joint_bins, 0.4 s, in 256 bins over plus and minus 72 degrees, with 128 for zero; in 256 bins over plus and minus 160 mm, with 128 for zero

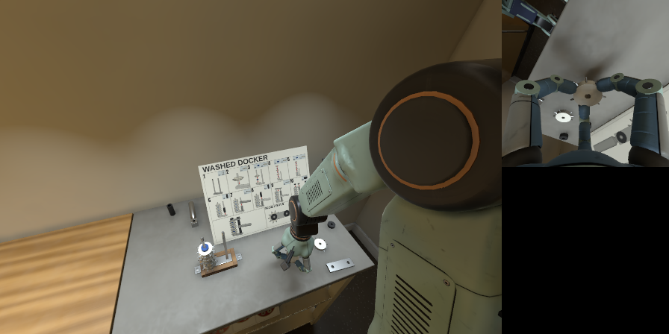R joints 7 10 139 2 24 -18, 296 -38 910, 0 0 -100, 99 16 0, 35, tips 0 -22 131, 24 12 132, -24 12 131. Torso joints 273. Base. Camera 54 184 1534, 74 -24 -63, -30 -95 0

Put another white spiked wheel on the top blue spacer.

107 117 119 122 148 151 36 128 128 128 128 128 128 128 128 128 128 128 128 128
